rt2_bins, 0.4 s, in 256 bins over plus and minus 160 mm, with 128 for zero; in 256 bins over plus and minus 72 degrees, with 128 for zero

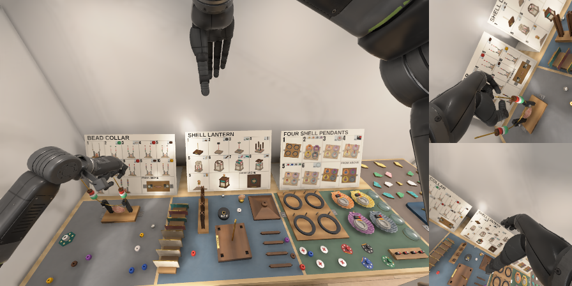R 437 -1 579, 0 0 -100, 100 0 0, 96, tips 15 -12 123, 21 106 124, 4 106 125, -13 107 122, -28 104 102. L 471 334 222, 10 22 -97, -90 43 0, 9, tips 18 -29 107, 18 -62 108, 7 -44 65, -10 -41 58, -22 -41 52. Base. Head -3 36. Camera 83 -2 676, 80 -4 -60, -5 -100 0

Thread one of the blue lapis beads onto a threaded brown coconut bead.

0 128 128 128 128 128 128 0 128 128 128 128 128 128 128 128 128 128 128 128 128 128 128 128 128 169 127 129 128 219 128 127 127 128 128 128 128 128 132 128 129 131 128 129 130 128 128 128 128 128
